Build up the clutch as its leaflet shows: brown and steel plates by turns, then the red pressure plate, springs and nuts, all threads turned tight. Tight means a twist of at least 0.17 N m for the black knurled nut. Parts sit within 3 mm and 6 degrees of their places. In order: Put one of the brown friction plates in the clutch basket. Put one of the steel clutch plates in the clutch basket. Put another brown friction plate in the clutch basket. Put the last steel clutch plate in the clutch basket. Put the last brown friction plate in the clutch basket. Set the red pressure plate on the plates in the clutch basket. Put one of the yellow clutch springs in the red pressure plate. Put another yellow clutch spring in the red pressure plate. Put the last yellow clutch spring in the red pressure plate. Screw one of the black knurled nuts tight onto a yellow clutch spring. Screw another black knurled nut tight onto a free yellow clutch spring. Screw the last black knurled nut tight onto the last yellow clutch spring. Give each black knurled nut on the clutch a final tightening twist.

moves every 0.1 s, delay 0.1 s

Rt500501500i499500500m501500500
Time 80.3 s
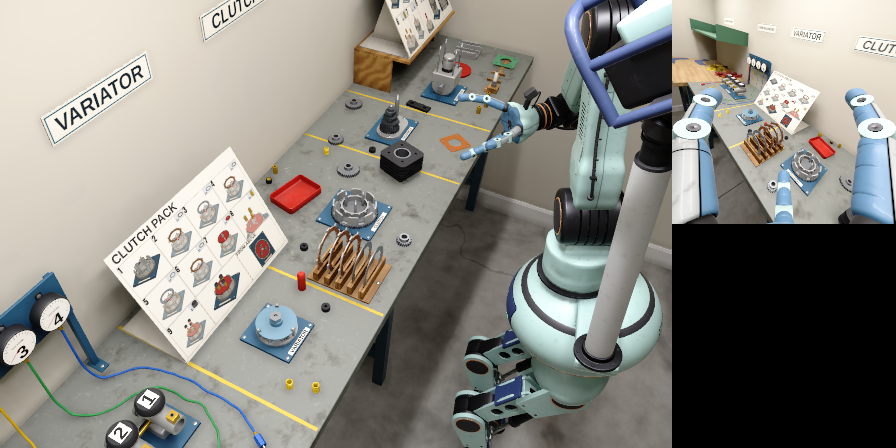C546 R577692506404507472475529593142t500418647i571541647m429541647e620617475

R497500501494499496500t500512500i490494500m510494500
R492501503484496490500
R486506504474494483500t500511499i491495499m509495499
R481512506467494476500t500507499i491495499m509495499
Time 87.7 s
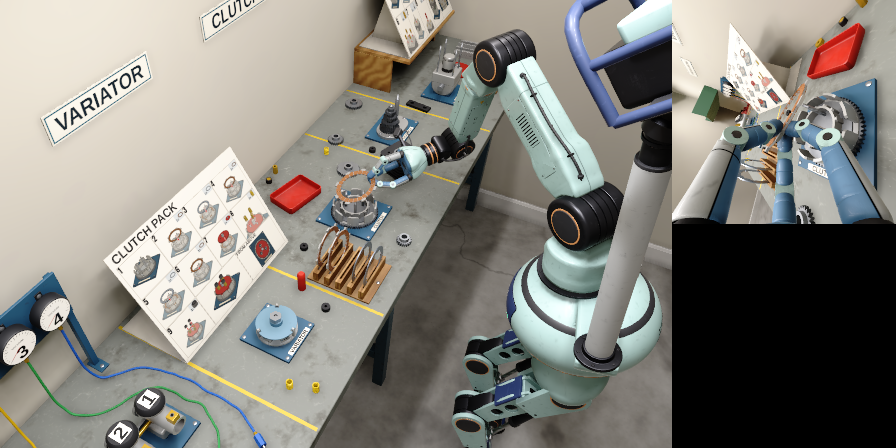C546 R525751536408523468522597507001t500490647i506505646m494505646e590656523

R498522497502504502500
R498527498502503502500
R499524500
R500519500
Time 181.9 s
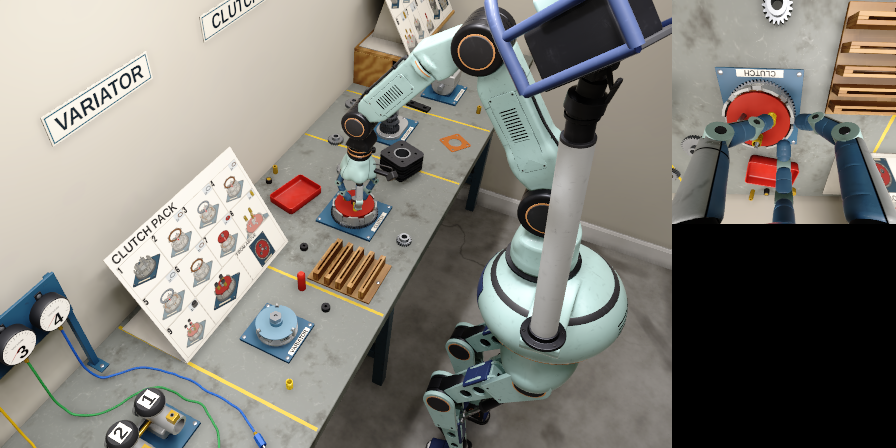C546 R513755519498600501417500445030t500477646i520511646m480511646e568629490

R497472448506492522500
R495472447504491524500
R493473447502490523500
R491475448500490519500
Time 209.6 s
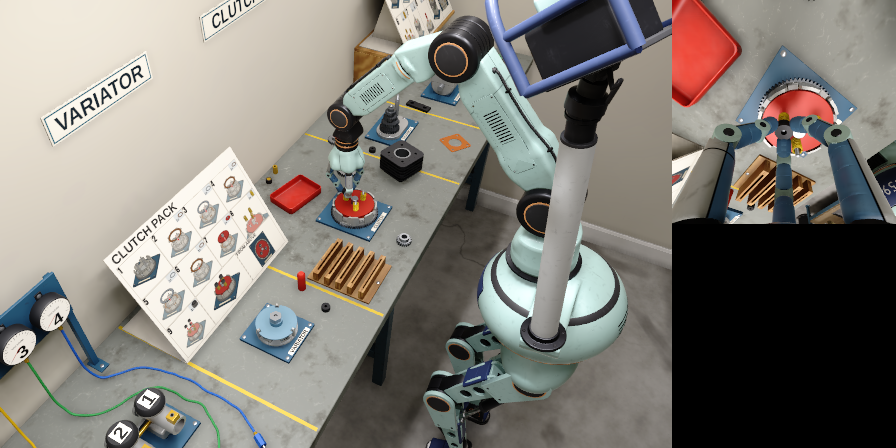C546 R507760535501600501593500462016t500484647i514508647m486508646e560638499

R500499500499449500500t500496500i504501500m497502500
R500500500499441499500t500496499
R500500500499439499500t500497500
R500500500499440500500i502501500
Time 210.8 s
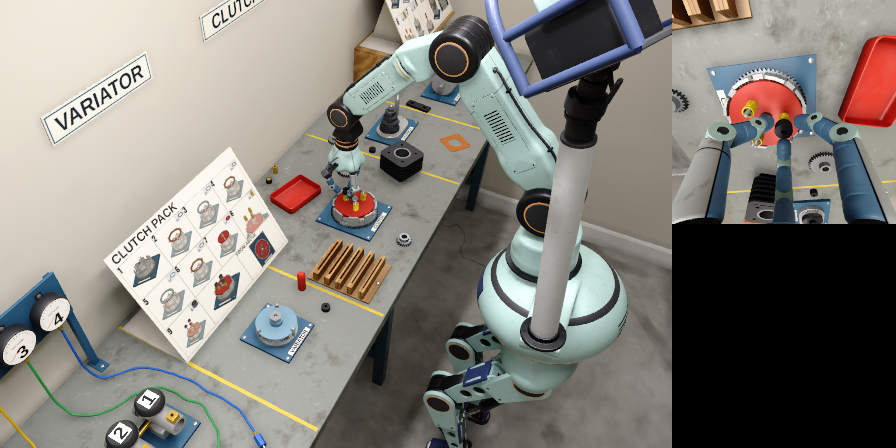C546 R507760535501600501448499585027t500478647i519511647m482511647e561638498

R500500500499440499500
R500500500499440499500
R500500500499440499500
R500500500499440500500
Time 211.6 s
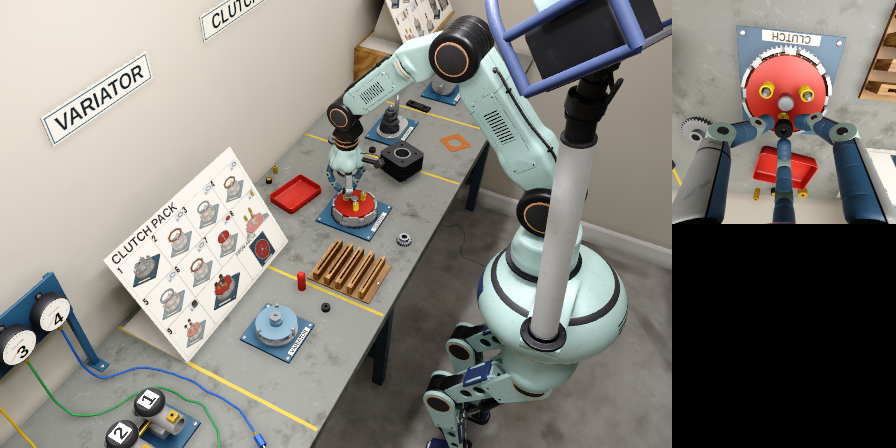C546 R507760535501600501428502431027t500478647i519511647m482511647e560638499

R500500500499440499500
R500500500499440499500
R500501500499440499500
R500501500499441499500
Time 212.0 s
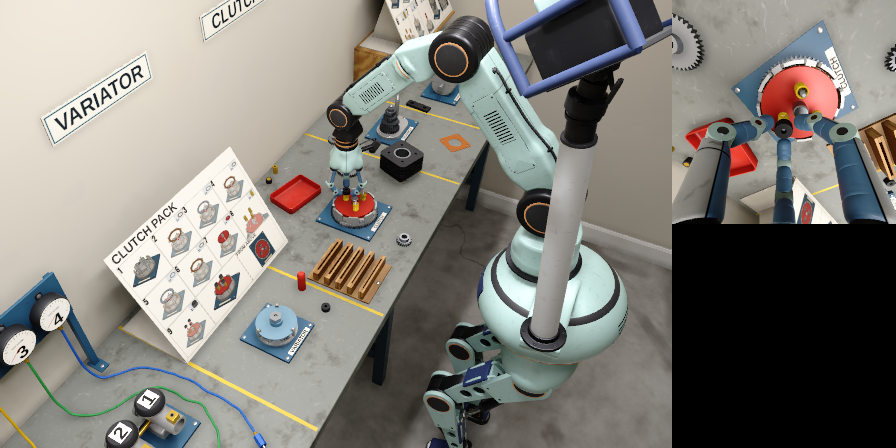C546 R507760535501600501509501400027t500478647i519511647m482511647e560638498

R500501500499444500500
R500501500500464500500
R500500500500487500500
hold
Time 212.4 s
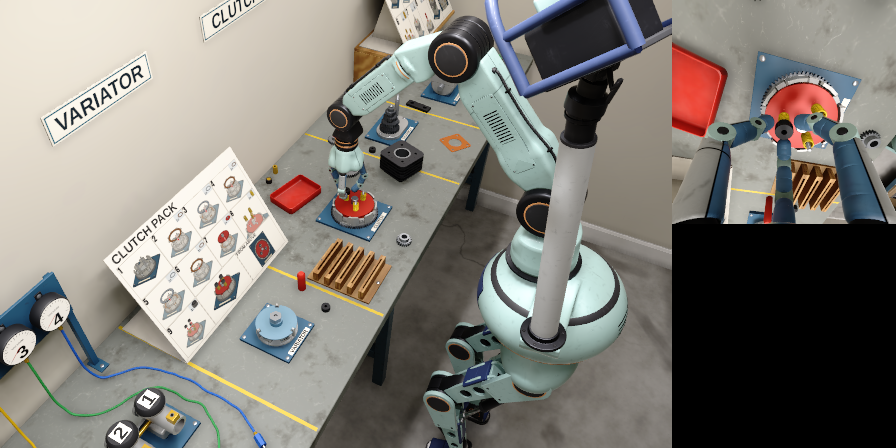C546 R507760535501600501574500432027t500478647i519511647m482511647e560638499

hold
R500500500500503500500t500505500i495497500m505497500
R500500500500507500500
R500500500500515500500t500506500i495497500
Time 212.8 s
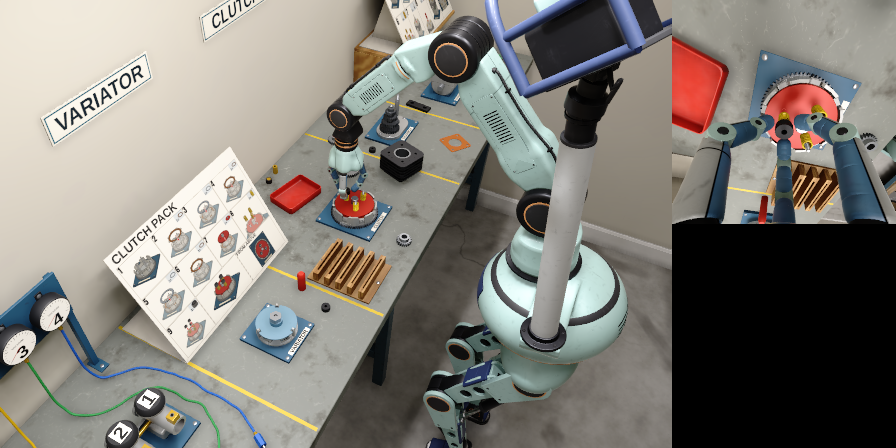C546 R507760535501600501574500433026t500479647i518511647m482510647e560638499

R500500500501524500500m505497500
R500500500501539501500t500504498i494497497m505497497
R500500500501552501500t500508495i488494493m511493493
R500501500500557500500t500513493i482491489m516490490
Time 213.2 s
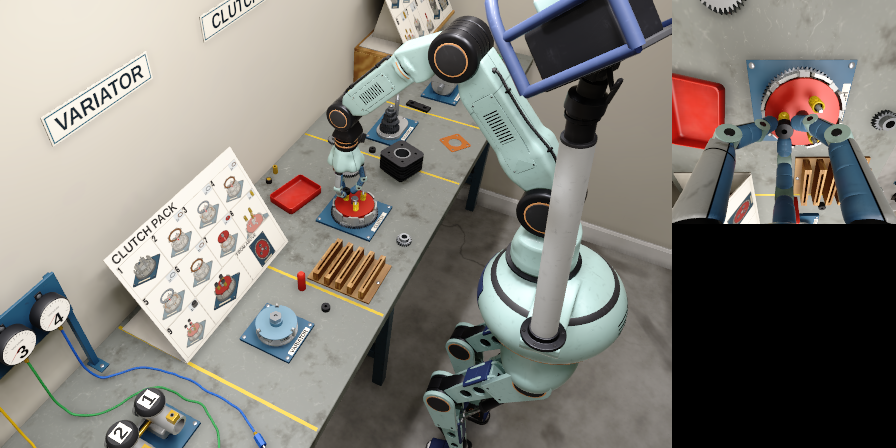C546 R507760535501600502544501410018t500483647i516508648m486509648e560638498

R500500500500559500500t500513493m516490490
R500499500501559501500
R500499500502559501500
R500499500501560501500
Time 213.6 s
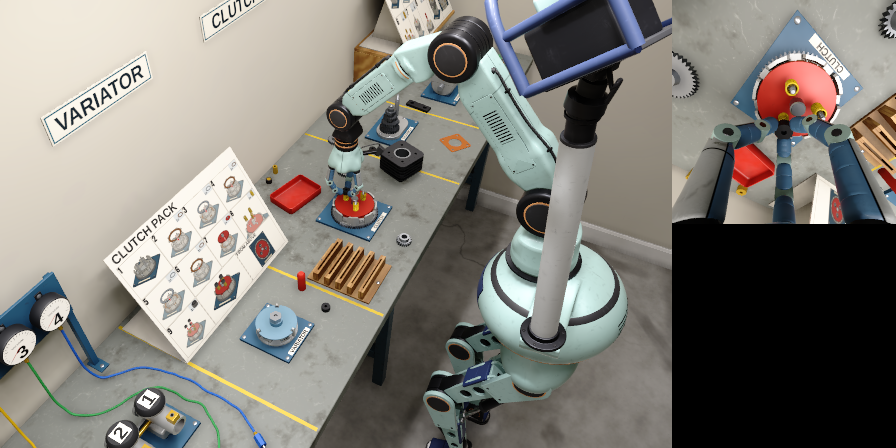C546 R507760535501600501461501408016t500484646i514508646m486508646e560639499

R500500500501560501500
R500500500501559500500
R500499500500559500500
R500499500500559501500
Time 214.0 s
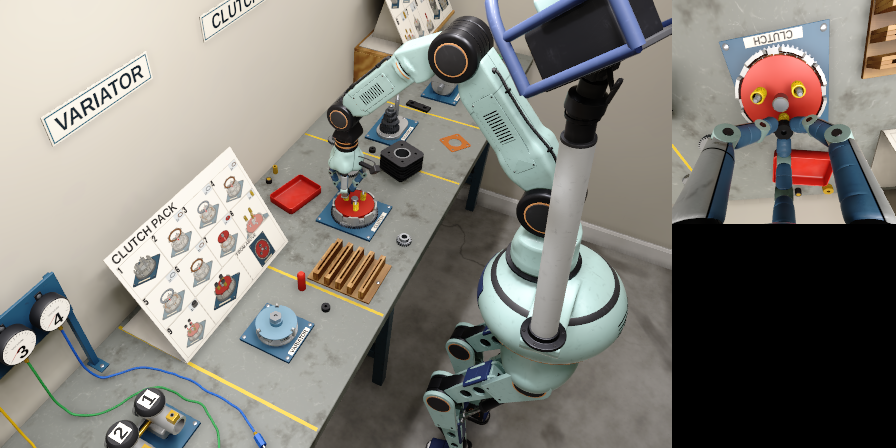C546 R507760535501600502408502462016t500484646i514508646m486508646e560639499

R500499500501559501500
R500499500501559501500
R500500500501559501500
R500499500501560501500
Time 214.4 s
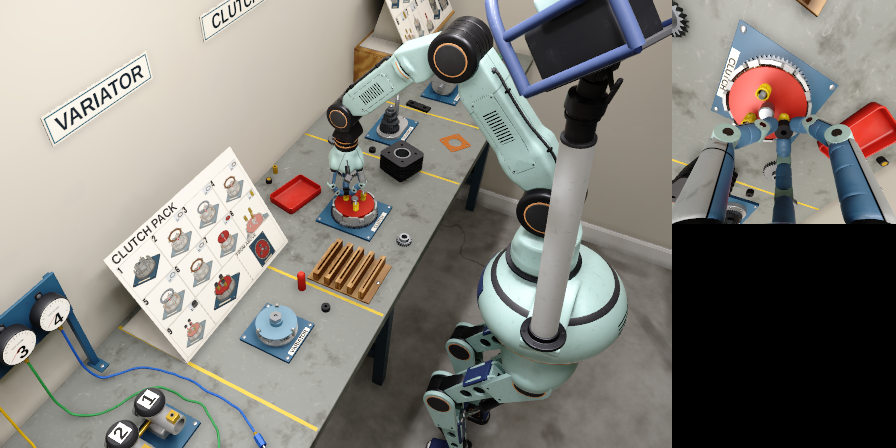C546 R507760535501600501417500556016t500484646i514508646m486508646e560639499

R500499500501559500500
R500500500501559500500
R500499500501559501500
R500499500501559501500
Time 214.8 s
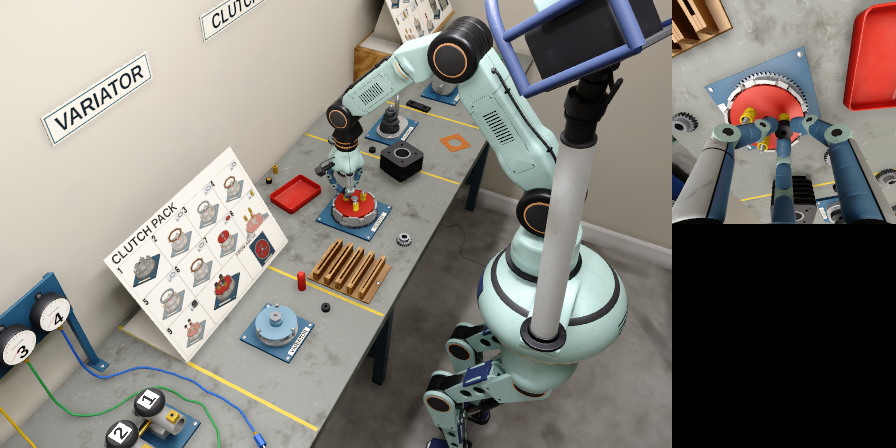C546 R507760535502600501490499600016t500484646i514508646m486508646e560639499

R500499500501559501500
R500499500501560501500
R500499500501559501500i485491491
R500499500501559500500
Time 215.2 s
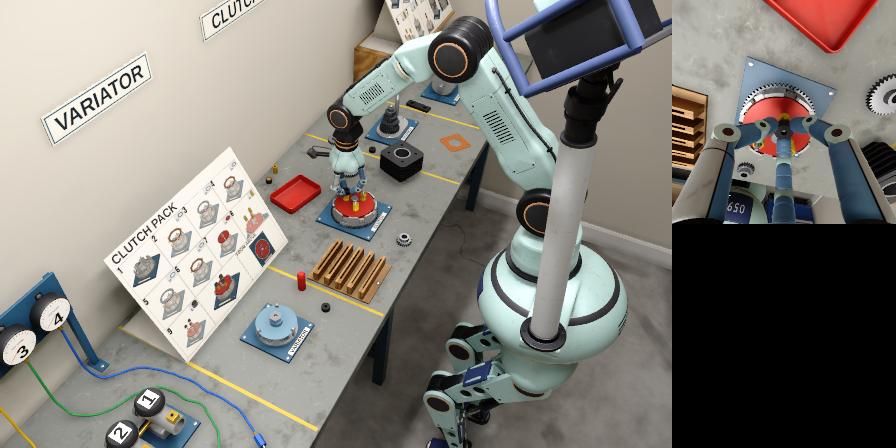C546 R507760535501600501571498571016t500484646i514508646m486508646e560639499

R500499500501559500500
R499500500501559501500
R500499500501556501500
R500499500501535500500
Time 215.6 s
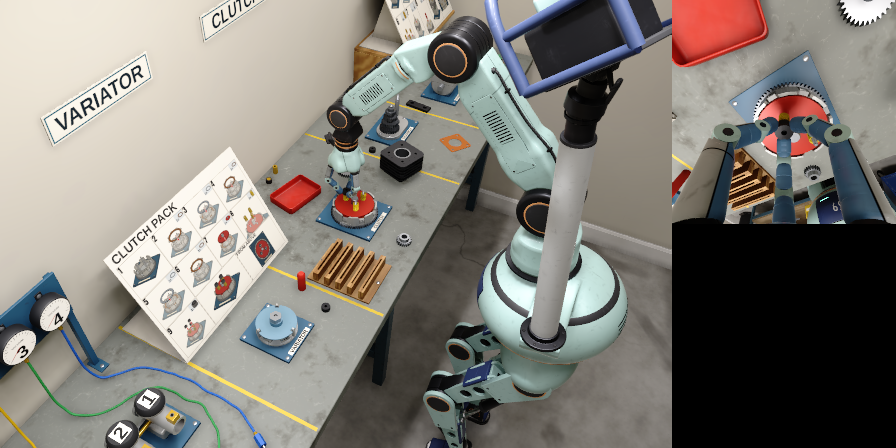C546 R507760535501600501600499491016t500484646i514508646m486508646e560639499

hold
R500499500500502500500
hold
hold
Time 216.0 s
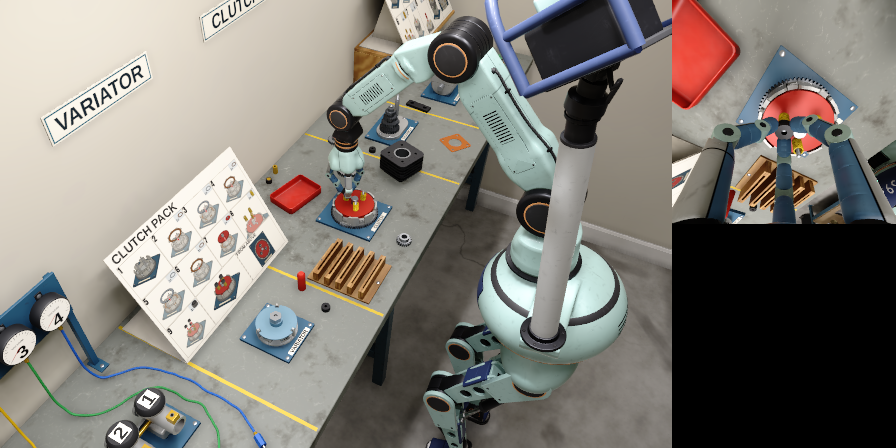C546 R507760535501600501592499460016t500484646i514508646m486508646e560639499

hold
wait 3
R500498500500492500500t500506497i492495496m508495495
R500498500500481500500t500499500i499500500m501500500
R500498500500464500500t500498500i502501500m498501500
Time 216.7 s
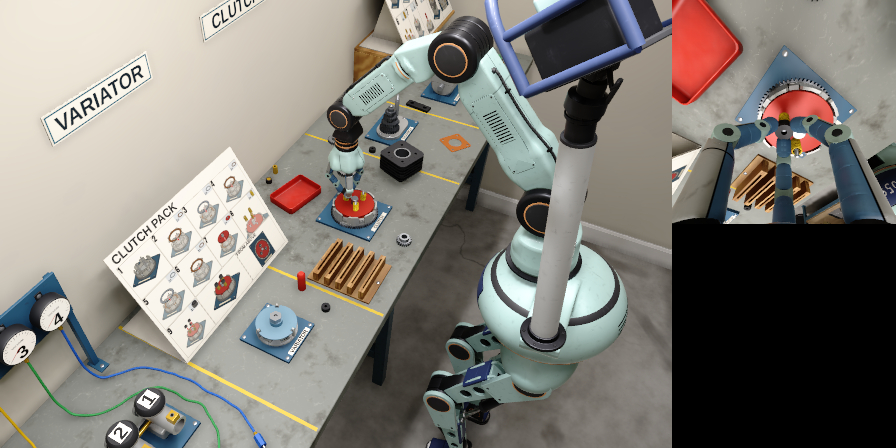C546 R507760535501600501594499465016t500484646i514508646m486508646e560639499

R500499500499449499500t500497500i504501500m498502500
R500500500499441499500
R500500500499439499500t500498500
R500499500499439499500m498501500
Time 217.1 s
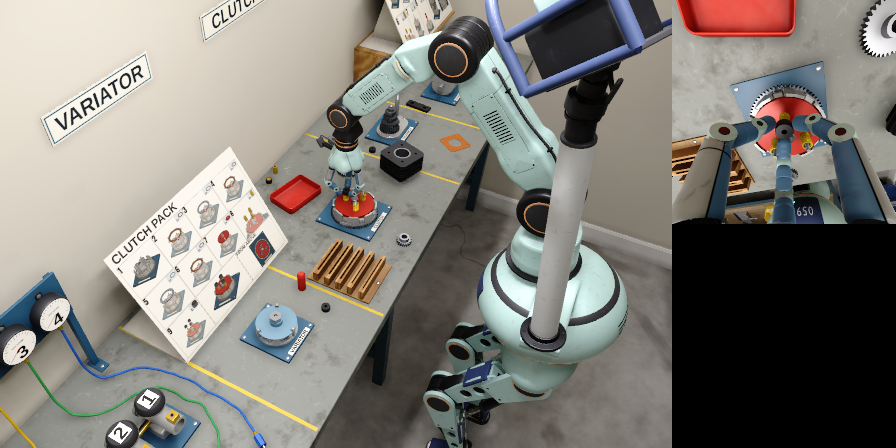C546 R507760535501600501595498531023t500481646i517510647m484509646e560638499

R500499500499439499500
R500500500499440500500t500499500i501501500
R500500500499441500500
R500500500499439499500
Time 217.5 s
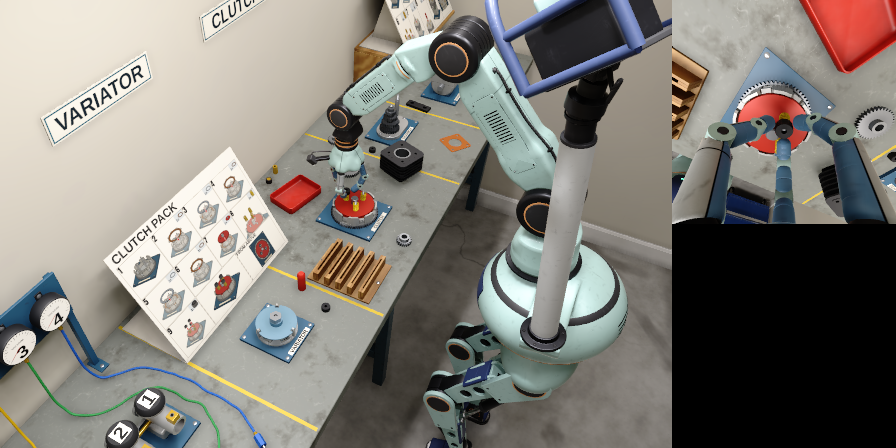C546 R507760535501600501524498597026t500479646i518510647m482510647e560638498

R500500500499439499500
R500500500499440499500
R500500500499440499500
R500500500499440499500
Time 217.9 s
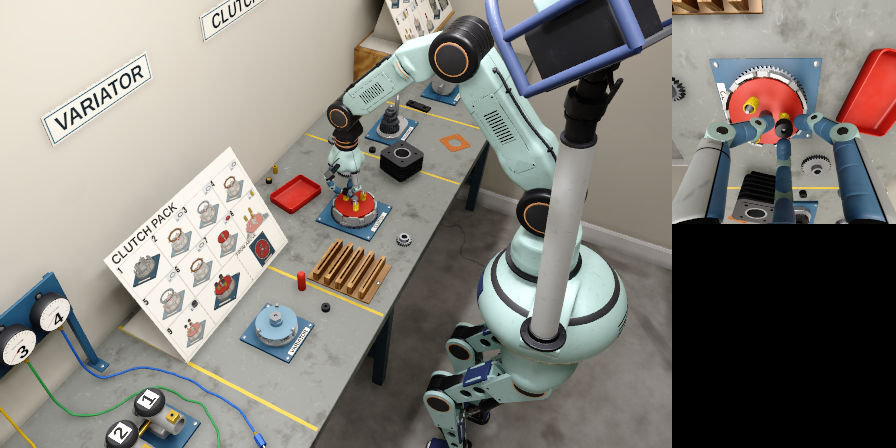C546 R507760535501600501448499585026t500479646i519511647m482510647e560638498

R500500500499440499500
R500500500499440499500
R500500500499440500500
R500500500499439500500
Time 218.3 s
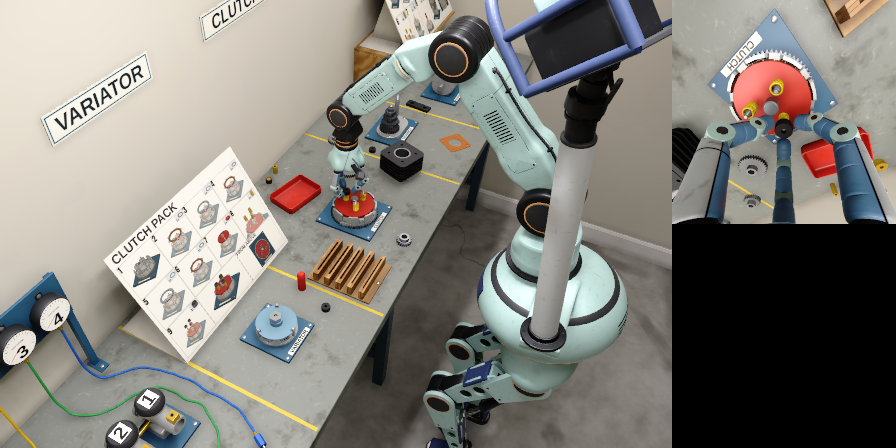C546 R507760535501600501400501502026t500479646i519511647m482510647e560638498

R500500500499440499500
R500500500499440499500
R500500500499440499500
R500500500500439500500
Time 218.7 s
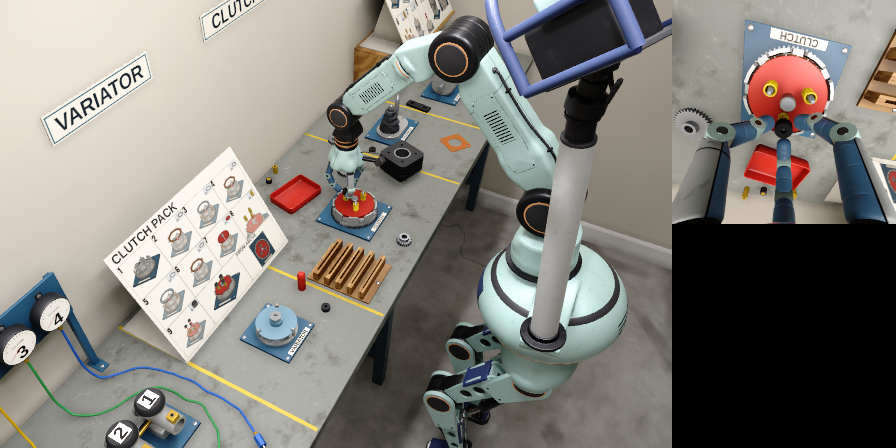C546 R507760535501600501428502431026t500479646i519511647m482510647e560638499

R500500500500440500500
R500500500499440499500
R500500500499439499500
R500501500499440499500
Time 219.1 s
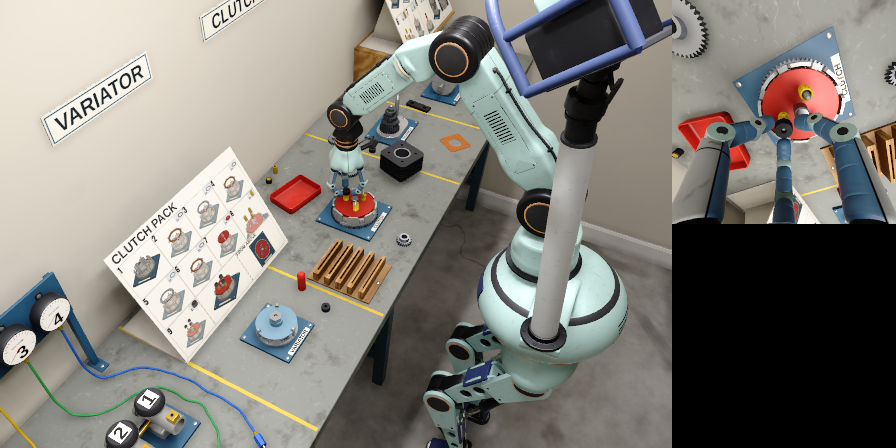C546 R507760535501600501520501402026t500479646i519511647m482510647e560638498

R500501500499444499500
R500501500500465500500
hold
R500500500500498500500
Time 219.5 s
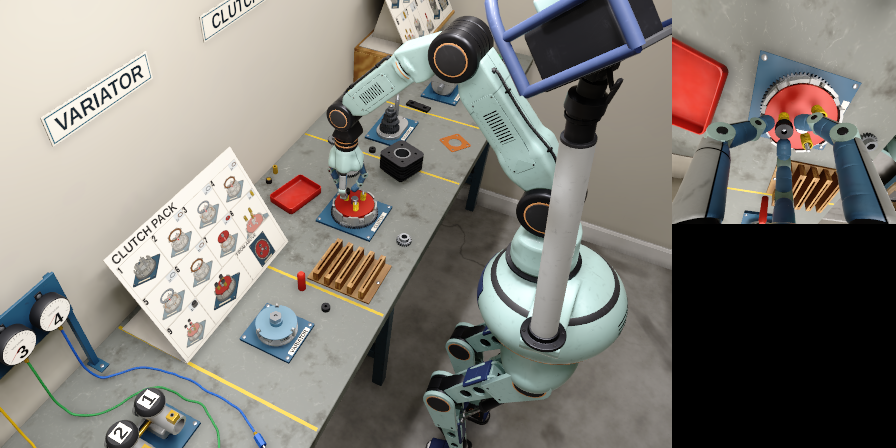C546 R507760535501600501575500434026t500479646i519511647m482510647e560638499

hold
hold
hold
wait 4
R500501500500503500500t500504501i495497500m504498500
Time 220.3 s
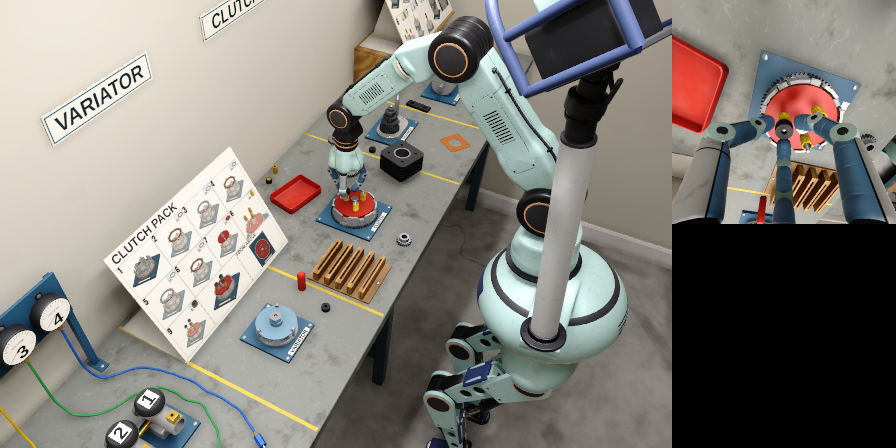C546 R507760535501600501576500435026t500479646i519511647m482510647e560638499

R500501500500507500500
R500500500500515500500t500504500m504498500
R500499500500524500500t500506500i495497500m505498500
R500500500501539501500t500503499i496498499m503498499
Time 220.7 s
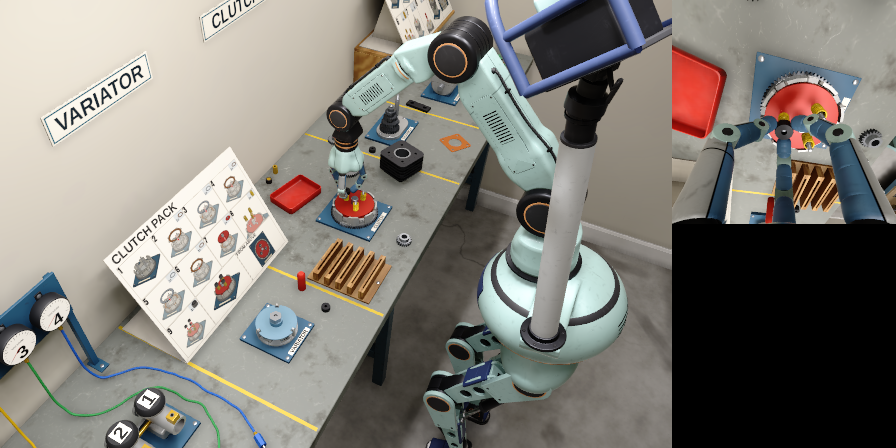C546 R507760535502600501568500426020t500482647i516509647m485509647e560639499

R500500500501552501500t500508496i490495494m508494495
R500500500501557501500t500512493i484492490m514490491
R500500500501559500500t500514493i482491489m516490490
R500500500501559500500
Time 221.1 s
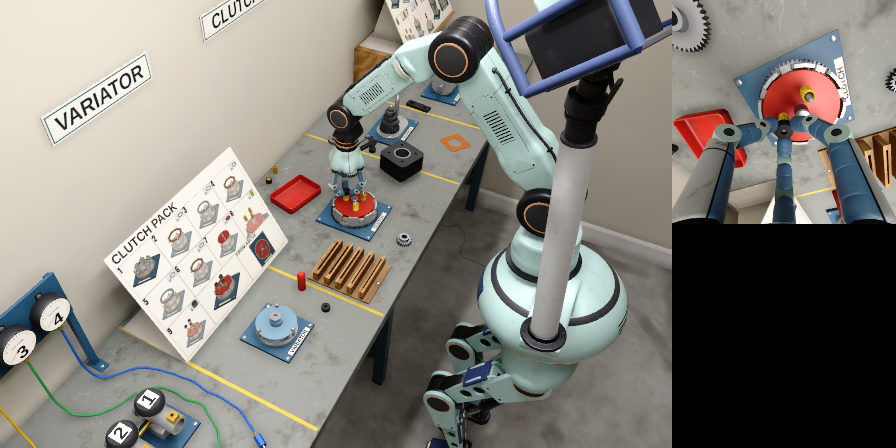C546 R507760535501600501504501400016t500484647i514508647m486508646e560639499

R500500500501560501500t500512494
R500499500501559501500m515490491
R500499500501559501500
R500500500501559501500
